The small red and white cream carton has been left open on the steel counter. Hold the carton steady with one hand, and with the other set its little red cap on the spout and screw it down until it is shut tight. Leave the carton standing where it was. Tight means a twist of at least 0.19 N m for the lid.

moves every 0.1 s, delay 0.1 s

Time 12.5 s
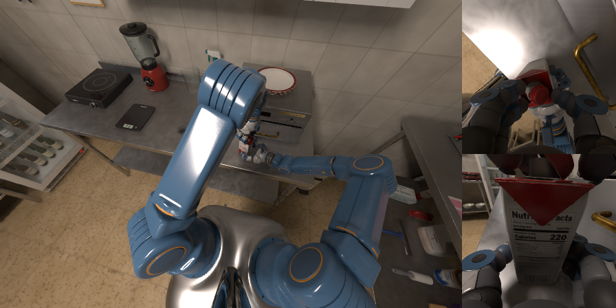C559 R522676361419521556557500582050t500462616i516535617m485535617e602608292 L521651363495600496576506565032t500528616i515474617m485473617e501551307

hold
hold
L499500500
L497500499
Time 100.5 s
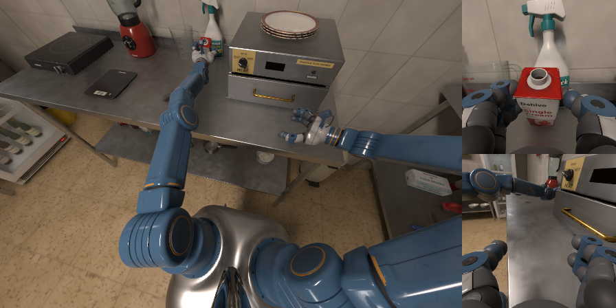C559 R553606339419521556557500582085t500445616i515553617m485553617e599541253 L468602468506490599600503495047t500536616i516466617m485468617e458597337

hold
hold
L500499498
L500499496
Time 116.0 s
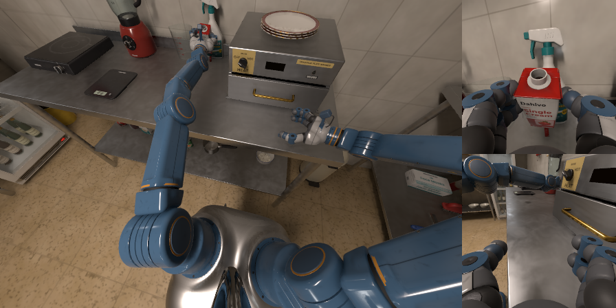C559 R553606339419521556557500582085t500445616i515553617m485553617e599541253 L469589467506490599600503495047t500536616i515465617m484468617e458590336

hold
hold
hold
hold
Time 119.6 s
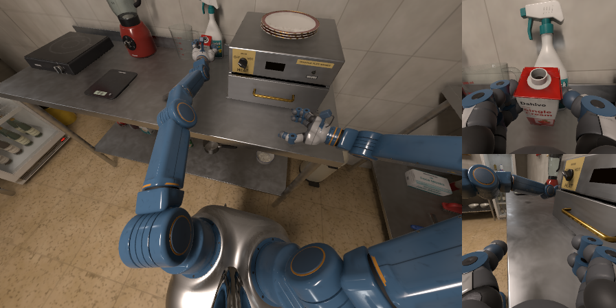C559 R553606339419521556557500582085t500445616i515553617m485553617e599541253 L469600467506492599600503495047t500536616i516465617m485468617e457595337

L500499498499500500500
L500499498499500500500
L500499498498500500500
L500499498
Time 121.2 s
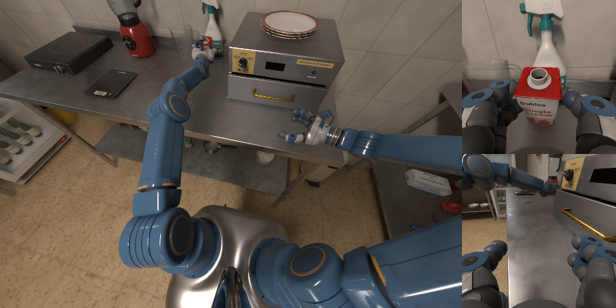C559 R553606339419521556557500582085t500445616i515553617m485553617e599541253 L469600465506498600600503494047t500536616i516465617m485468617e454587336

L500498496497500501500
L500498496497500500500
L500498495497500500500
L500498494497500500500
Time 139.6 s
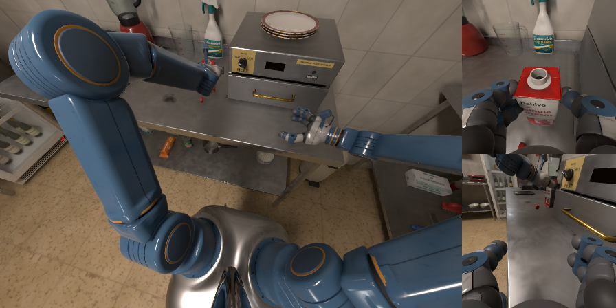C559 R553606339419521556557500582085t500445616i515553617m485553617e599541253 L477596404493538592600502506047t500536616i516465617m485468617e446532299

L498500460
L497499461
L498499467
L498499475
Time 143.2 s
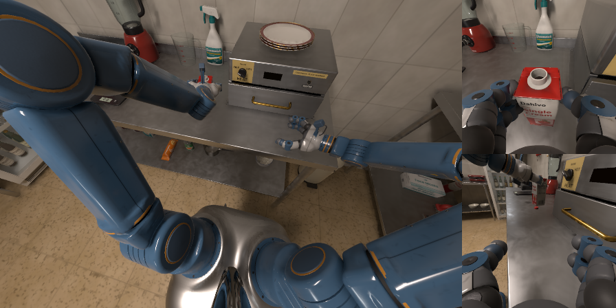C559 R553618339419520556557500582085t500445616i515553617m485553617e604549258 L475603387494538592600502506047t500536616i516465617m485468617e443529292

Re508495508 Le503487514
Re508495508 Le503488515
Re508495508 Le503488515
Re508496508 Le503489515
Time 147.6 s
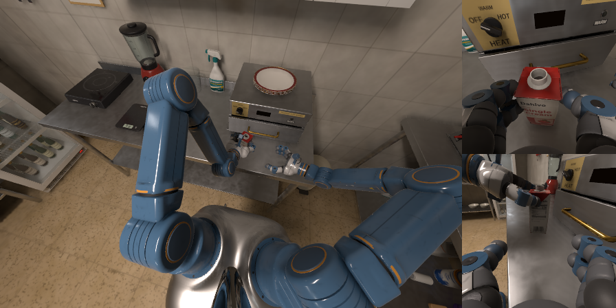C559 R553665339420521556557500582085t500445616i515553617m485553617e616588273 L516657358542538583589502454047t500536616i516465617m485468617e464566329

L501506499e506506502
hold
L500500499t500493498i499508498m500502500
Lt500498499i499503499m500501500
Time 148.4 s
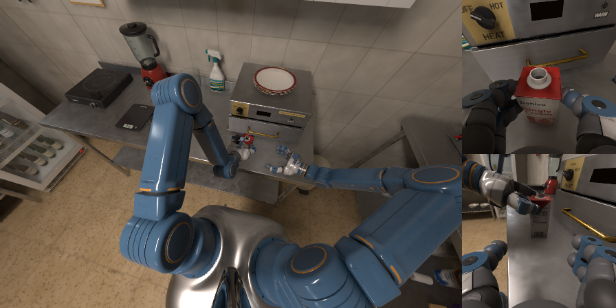C559 R553665339419521556557500582085t500445616i515553617m485553617e616588273 L517660358542538582589502454050t500538616i516464617m485467617e466570331

Lt500506500i499494500m500493500
Lt500511500i499488500m500487500
Lt500512500i500487500m500485501
Li500490500
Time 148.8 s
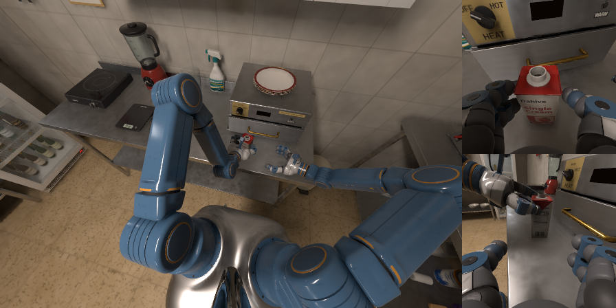C559 R553665339419521556557500582085t500445616i515553617m485553617e616588273 L517660358542538582589502454068t500547616i515455618m485458617e466570331

Lm500492500
hold
hold
hold
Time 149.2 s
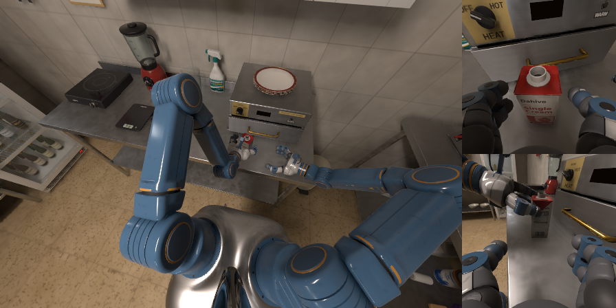C559 R553665339419521556557500582085t500445616i515553617m485553617e616588273 L517660358542538582589502454078t500551616i515450617m485450617e466570331

hold
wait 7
L498492497
L495483495
L491474494
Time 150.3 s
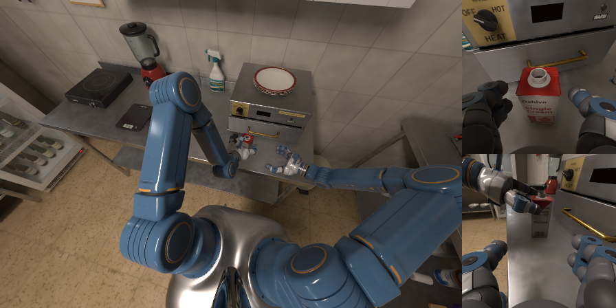C559 R553665339419521556557500582085t500445616i515553617m485553617e616588273 L516658357542538582589502454079t500552616i515450617m485450617e466568330

L488468495
L484468500497498498500
L482472505492496497500
L480477510488494495500
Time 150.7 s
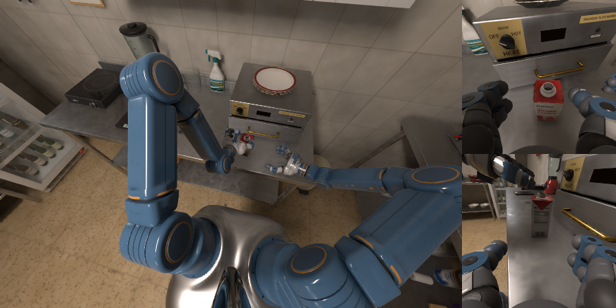C559 R553665339419521556557500582085t500445616i515553617m485553617e616588273 L511645356541540582590499456079t500552616i515450617m485450617e459555324

L478481513486492494500t500497500i500503500m500503500
L477485515485490494500t500491500i500508500m500509500
L477489516484490494500t500488500i500512500m500512500
L477493518484489494500t500488500i500512500m500512500
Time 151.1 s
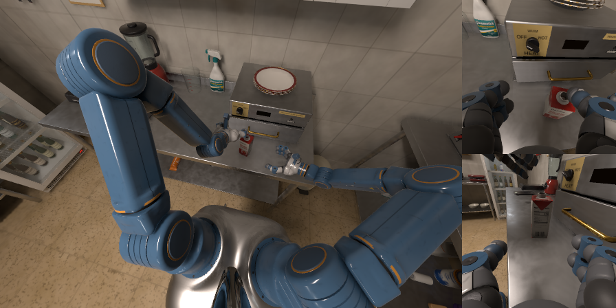C559 R553665340419521556557500582085t500445616i515553617m485553617e616588273 L500637363534556576594481472068t500546616i515455617m485455617e445540308

L476495519485489494500t500488500i500512500m500512500
L476497519485488495500t500498500i500501500m500501500
L477498519485488496500t500495499i500504499m500504499
L478500519486487496500t500496500i500504500m500504500
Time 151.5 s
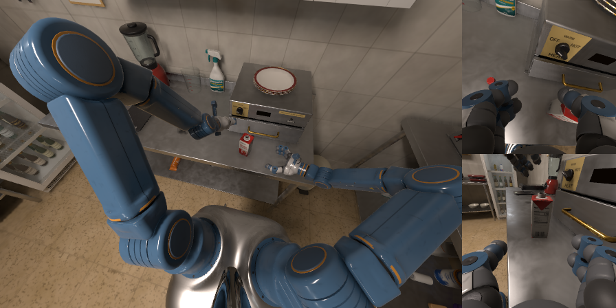C559 R553665339419521556557500582085t500445616i515553617m485553617e616588273 L491636371527568568595470492052t500537616i515463618m485463617e442536304

L478502519486487496500t500497500i500503500m500503500
L479504518487487496500t500495499i500505499m500505499
L480504518488487497500t500499500i500503500m500503500
L481504518489487498500t500497499i500503499
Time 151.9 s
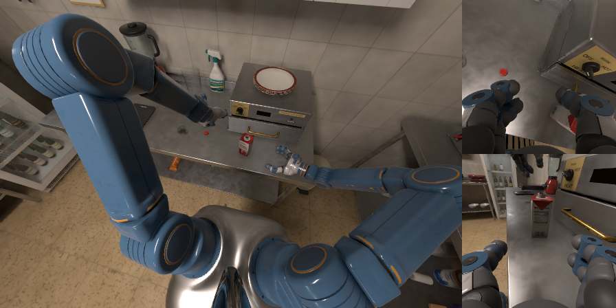C559 R553665339420521556557500582085t500445616i515553617m485553617e616588273 L481637379519580557592465517044t500534615i515466617m485467617e448535303

L482504519489487498500t500501501i500500501m500499501e555504508
L480505519489486499500t500499500i500501500m500501500
L478507520489484499500t500501500m500501500
L479508521489483500500m500501500
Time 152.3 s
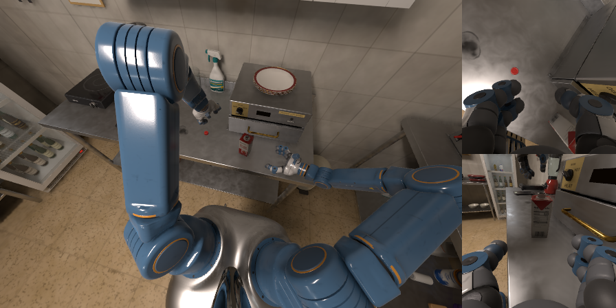C559 R553665339420521556557500582085t500445616i515553617m485553617e616588273 L474639388512588546585468541043t500533616i515467617m485468617e469537306

L480510521489484500500t500501500
L484510519490486500500
L487509515492488501500
L493506509496492501500
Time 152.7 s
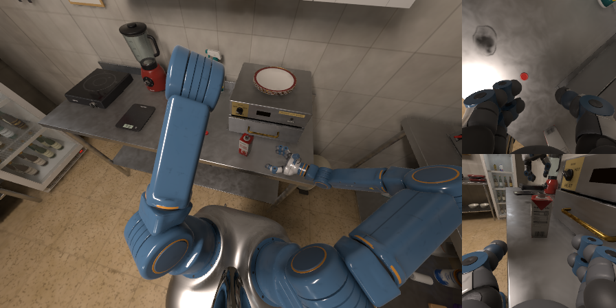C559 R553665339420521556557500582085t500445616i515553617m485553617e616588273 L466643397503594533573476564043t500534615i515468617m485468617e483549315

hold
hold
L499500499
hold
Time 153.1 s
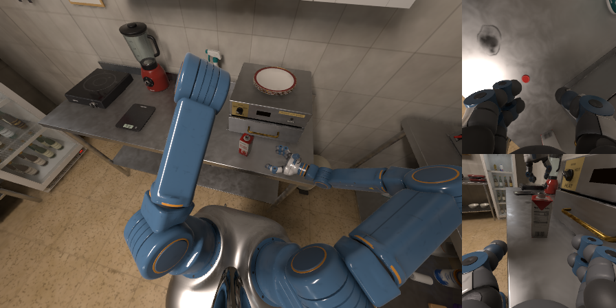C559 R553665340420521556557500582085t500445616i515553617m485553617e616588273 L465644399500595531570478568043t500534616i515468617m485468617e485554318

L500503499498500500500
L501509497494500500500
L501518497490500500500
L500526499486500500500
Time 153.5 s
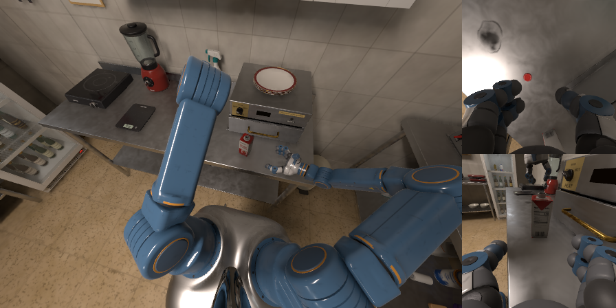C559 R553665340420521556557500582085t500445616i515553617m485553617e616588273 L465647398500597525570482569043t500534616i515468617m485468617e486556319

L500533499484500500500
L500535499484500500500
L500539499488500500500
L500545499
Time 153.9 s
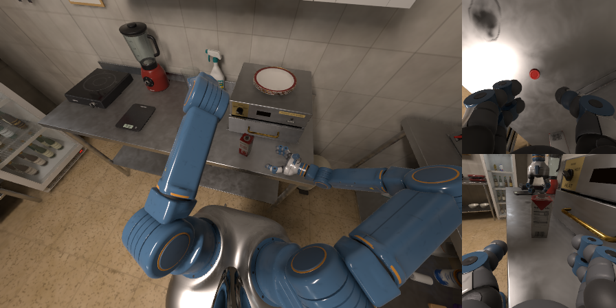C559 R553665339420521556557500582085t500445616i515553617m485553617e616588273 L465662398500600502570499571043t500534616i515468617m485468617e484571328

L500543499
L500535500
L500524500
L500514500
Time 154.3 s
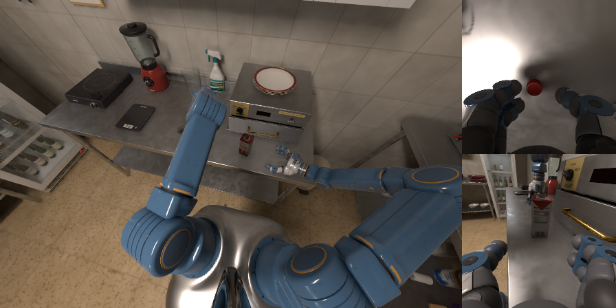C559 R553665339420521556557500582085t500445616i515553617m485553617e616588273 L465679398500600500570500571043t500534616i515468617m485468617e482585333

L499507500
L500502499500500500500
hold
R500500500 Lt500500501m500499500
hold
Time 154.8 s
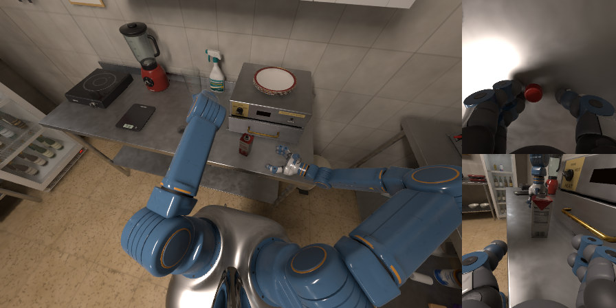C559 R553665340419521556557500582085t500445616i515553617m485553617e616588273 L465681398500600500570500571043t500534615i515468617m485468617e482587333

R496502503 L500501499t500496500i500504500m500505500
R489505508500499500500 L500499499t500496500m500505500
R480508515 Lt500495500i500504500
R472511521500498500500 Lt500495500i500504500m500505500
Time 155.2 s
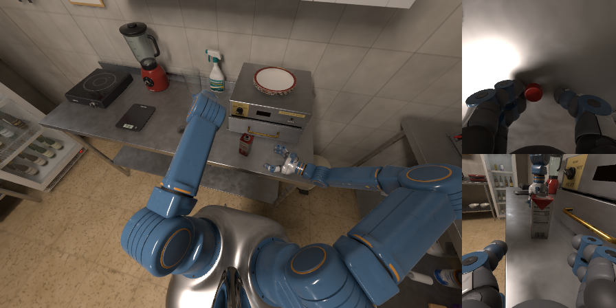C559 R550667342419521555556500583085t500445616i515553617m485553617e616590275 L465681398500600500570500571037t500531616i515471617m485471617e482587333

R467513524500498500500t500504500i500495500m500495500 Lt500495500i500504500m500505500
R465513525 L499499500t500495500i500504500m500505500
R465512525500499500500t500504500i500495500m500495500 Lt500495500i500504500m500505500
R465511525t500504500i500495500m500495500 Lt500495500i500505500m500505500
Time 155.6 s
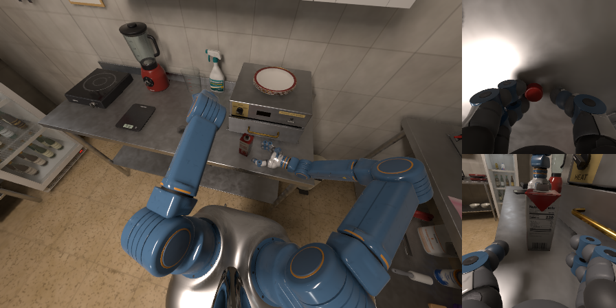C559 R534673354417520553554500584078t500448616i515549617m485549617e607601287 L465681398500600500570500571027t500525616i515475617m485476617e482587333

R469509521t500504500i500495500m500495500 Lt500495500m500505500
R475505516t500505500i500495500m500495500 Lt500495500i500505500m500505500
R485502509i500495500m500495500 Lt500495500i500505500m500506500
R494500503t500505500i500495500m500495500 Li500505500m500506500
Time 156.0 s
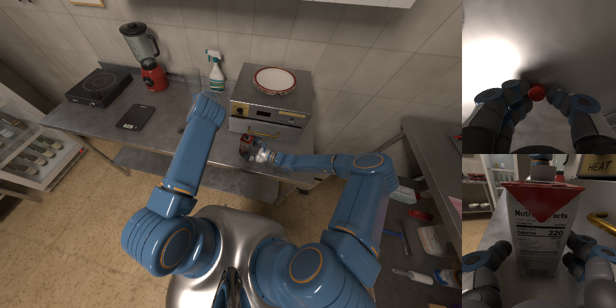C559 R524676361417520552553500585070t500452616i515545617m485545617e602606293 L465681398500600500570500571019t500521616i515478617m485480618e482587333

Rt500505500i500495500m500495500 L500498499t500499499i500501499m500502499
R500500500t500505500i500495500m500495500 L500496499t500497498i500502499m500503498
R500500500t500505500i500495500m500495500 L501491499t500496497i499502498
Rt500505500i500495500m500495500 L503483498t500494498i499504499m501504498
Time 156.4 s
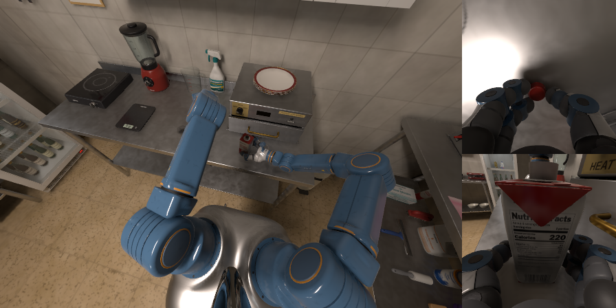C559 R523676362417520553554500584061t500457616i515540617m485540617e601607293 L465680397500600500570500571016t500520616i516480618m484482618e482587333

Rt500505500i500495500m500495500 L508474495500499500500t500495498
R500501499t500505500i500495500m500495500 L515467490501497499500e517471486
Rt500500499i500495500m500495500 L522464486502496499500i499505498
Rt500503499i500499500m500499500 L526465484502496499500t500498499i499503498
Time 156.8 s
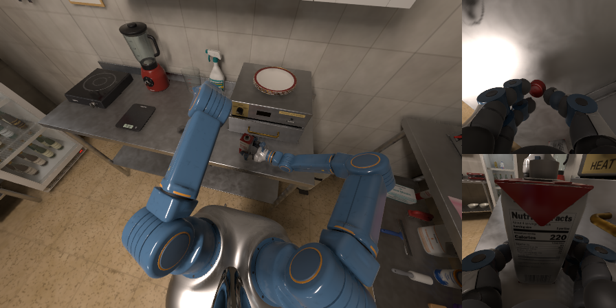C559 R523676362417520553554500584053t500461616i516536617m485536617e601607294 L472666394501600502568498574010t500516614i515482617m485485616e489574327

Rt500506498i499496499m500496499 L529469482502495499500t500499500i500502499m500501500
Rt500511497i499494498m499494498 L530472481502495499500t500501502i500501501m500500501
Rm499493498 L532474480502495498500t500498502i500502501m500504504
Rt500510498i499493498m499493498 L534476479502495498500i500503501
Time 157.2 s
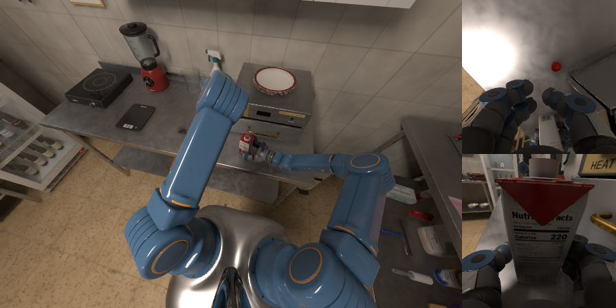C559 R523676362417520553554500584051t500462615i516535617m485535617e601607294 L483655387502600505563495578009t500516615i515483617m485486617e495563320

L534478478502495499500t500496501i500505502m500507502
L535480478502495499500t500495500i500506503m499508498
L528486483501496499500t500494500i500507502
L512494492500498499500i500508499
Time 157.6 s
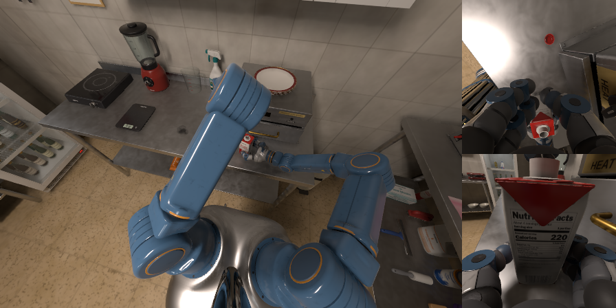C559 R523676362417520553554500584050t500462615i515535617m485535617e600607294 L498645377504600509557490582001t500512616i515486621m485491620e503553307

Lt500499499i500505498m500499500
L499501501t500497498i500505498m500501500
Lt500496497i500503498m500502499
hold
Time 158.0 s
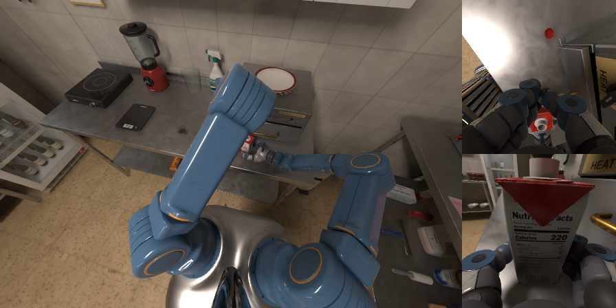C559 R523676362417520553554500584050t500462615i515535617m485535617e601607293 L499645376505600509556490583000t500509615i515494619m485492619e505552305

hold
L494500501500498499500t500499500i500499501m501500500
L487500503500495498500t500505501i500496502m500496502
L480500506499491497500t500515503i500486503m500485503
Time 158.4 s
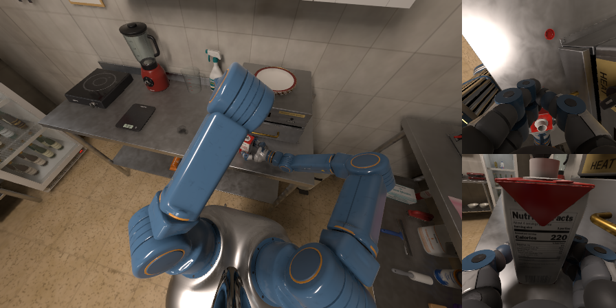C559 R523676362417520553554500584050t500462615i515535617m485535617e600607294 L498645377505599509554490584000t500507615i515493619m485494619e504552305

L476501508498489497500t500524502i500479500m500479500
L475502511498489497500t500521501i500480499m500479499
L476503514499488496500t500515499i500483498m500482497
L479505517499488496500t500509499i500486499
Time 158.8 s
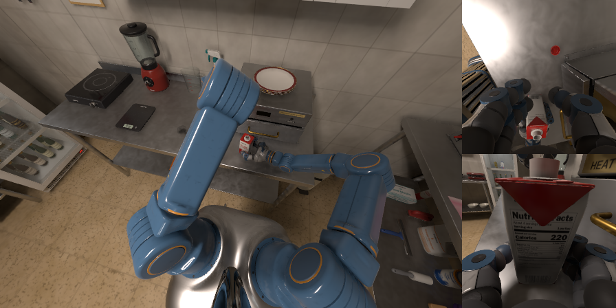C559 R523676362417520553554500584050t500462615i515535617m485535617e601607294 L488646381509599507539490591026t500527617i515477620m485478619e499553311

L482507519498488496500i500493498
L487510521498488496500
L493511523498489497500
L499513523498489497500
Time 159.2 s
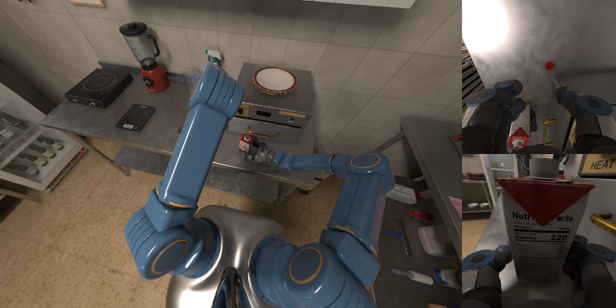C559 R523676362417520553554500584050t500462615i515535617m485535617e601607294 L481649390513599506521491597041t500533616i515469618m485469618e492559319

L504515522498489497500i500499500m500499500
L509518518499493498500
L512518515500497499500
L512514510
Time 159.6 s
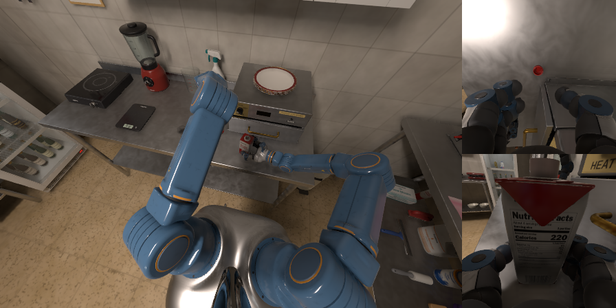C559 R523676362417520553554500584050t500462615i515535617m485535617e601607293 L483657399516599506508493599042t500533616i515468617m485468618e490571326

L509510505
L505506502
hold
hold
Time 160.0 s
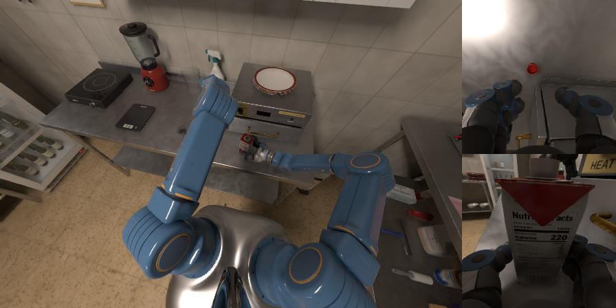C559 R523676362417520553554500584050t500462615i515535617m485535617e601607294 L487660401516599506508493599042t500533616i515468617m485468618e490576328

hold
L501506499
L502514499
L502523499498500502500
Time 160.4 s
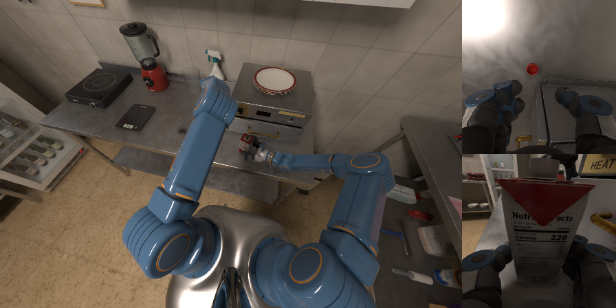C559 R523676362417520553554500584050t500462615i515535617m485535617e601607294 L487662401516599506508493599042t500533616i515468617m485468618e490577328

L501528499497500505500
L501529499497500506500
L500525500498500505500
L500520500498500504500
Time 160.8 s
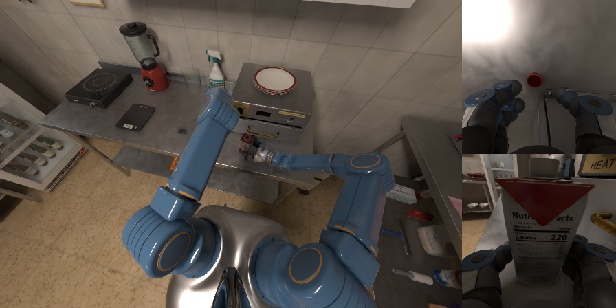C559 R523676362417520553554500584050t500462615i515535617m485535617e601607293 L488674401510600502508497600042t500533616i515468617m485468618e491586330

L500515500498500503500
L500510500499500502500
L500506500
L500503499
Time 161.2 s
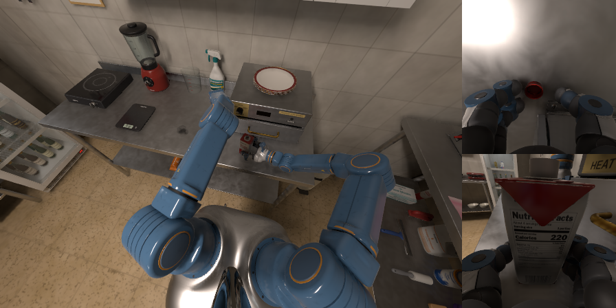C559 R523676362417520553554500584050t500462615i515535617m485535617e601607293 L488680401505600500508500600042t500533616i515468617m485468618e491593331

hold
hold
hold
Lt500495500i500505500m500506500
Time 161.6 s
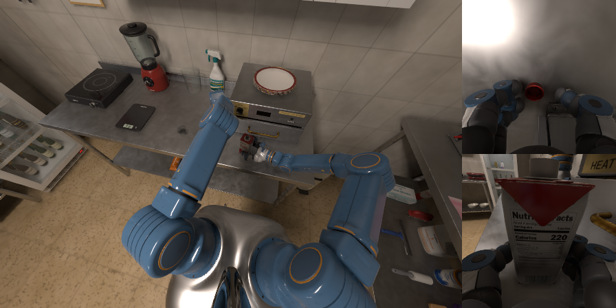C559 R523676362417520553554500584050t500462615i515535617m485535617e601607294 L488681401506600500508500600042t500533616i515468617m485468618e491594331

hold
Lt500495500i500505500
Lt500495500i500505500m500506500
Lt500495500i500505500m500506500
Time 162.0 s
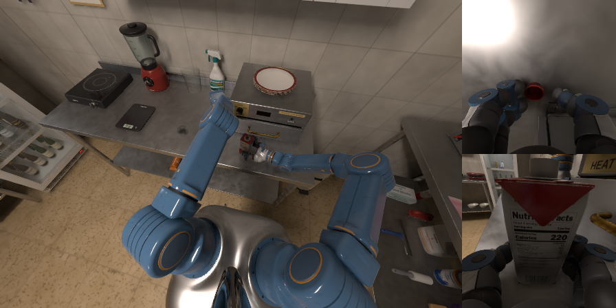C559 R523676362417520553554500584050t500462615i515535617m485535617e601607294 L488681401506600500508500600033t500528616i515473617m485473618e491594331

Lt500495500i500505500m500506500
Lt500495500i500505500m500506500
Lt500495500i500506500m500506500
Lt500494500i500506500m500506500
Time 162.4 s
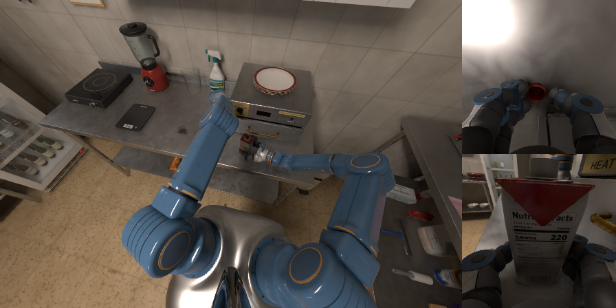C559 R523676362417520553554500584050t500462615i515535617m485535617e601607294 L488681401506600500508500600022t500523616i515478618m485479618e491594331

Lt500494500i500506500m500506500
Lt500497500i500502500m500507500
Lt500500499i500501499m500508502
Lt500497498i500504498m500506501
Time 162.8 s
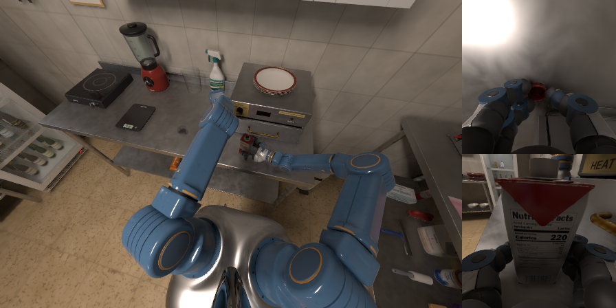C559 R523676362417520553554500584050t500462615i515535617m485535617e601607294 L488681401506600500508500600016t500520617i515480619m485484619e491593331

Lt500494497i500506497m500503496
Lm501502495
Lt500495498i499504499m501500496
Ri500493498m498492498 Lm502499499
